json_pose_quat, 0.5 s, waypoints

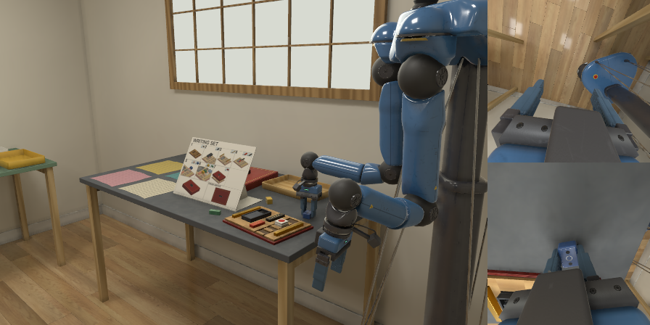R 345 -312 23, 0 0 -100, -91 41 0, 33. L 305 377 124, 14 -8 -99, -47 -88 1, 94. Base. Camera 371 1326 654, 14 -96 -25, -99 -14 -2
{"right": {"position": [0.345, -0.312, 0.023], "rotation": [0.001, -0.544, 0.839, 0.000], "gripper": 0.033}, "left": {"position": [0.305, 0.377, 0.124], "rotation": [0.022, 0.967, -0.242, 0.076], "gripper": 0.094}, "base": [0.000, 0.000, 0.000]}

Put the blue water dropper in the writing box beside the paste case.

{"right": {"position": [0.352, -0.303, 0.059], "rotation": [-0.001, -0.643, 0.766, 0.000], "gripper": 0.000}}
